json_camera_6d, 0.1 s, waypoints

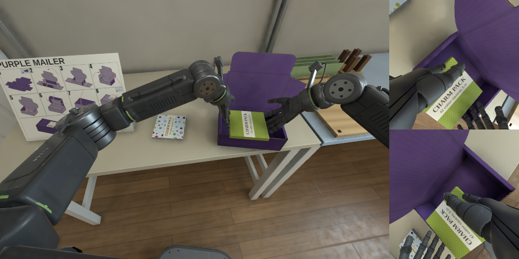R 210 -68 536, -93 -1 36, 32 41 85, 40, tips 58 74 73, 28 120 81, 5 132 82, -19 124 78, -41 104 69. L 164 -71 539, 96 14 23, 27 -37 -89, 41, tips 58 -73 73, 29 -121 81, 5 -132 81, -19 -125 78, -41 -104 68. Base. Head 5 50. Camera 1379, 0 -63 -77
{"right": {"position": [0.210, -0.068, 0.536], "rotation": [0.153, -0.911, 0.383, 0.321, 0.412, 0.853], "gripper": 0.040, "thumb": [0.058, 0.074, 0.073], "index": [0.028, 0.120, 0.081], "middle": [0.005, 0.132, 0.082], "ring": [-0.019, 0.124, 0.078], "little": [-0.041, 0.104, 0.069]}, "left": {"position": [0.164, -0.071, 0.539], "rotation": [0.040, -0.919, 0.392, 0.267, -0.368, -0.891], "gripper": 0.041, "thumb": [0.058, -0.073, 0.073], "index": [0.029, -0.121, 0.081], "middle": [0.005, -0.132, 0.081], "ring": [-0.019, -0.125, 0.078], "little": [-0.041, -0.104, 0.068]}, "base": [0.000, 0.000, 0.000], "head": [0.096, 0.880]}

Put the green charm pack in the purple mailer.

{"right": {"position": [0.233, -0.072, 0.538], "rotation": [0.166, -0.912, 0.376, 0.307, 0.410, 0.859], "gripper": 0.039, "thumb": [0.058, 0.074, 0.073], "index": [0.029, 0.122, 0.078], "middle": [0.004, 0.128, 0.087], "ring": [-0.018, 0.121, 0.083], "little": [-0.041, 0.104, 0.069]}, "left": {"position": [0.191, -0.076, 0.541], "rotation": [0.040, -0.922, 0.385, 0.251, -0.364, -0.897], "gripper": 0.039, "thumb": [0.058, -0.073, 0.072], "index": [0.028, -0.122, 0.079], "middle": [0.004, -0.133, 0.079], "ring": [-0.019, -0.121, 0.083], "little": [-0.042, -0.104, 0.069]}, "base": [0.000, -0.001, 0.000], "head": [0.096, 0.880]}
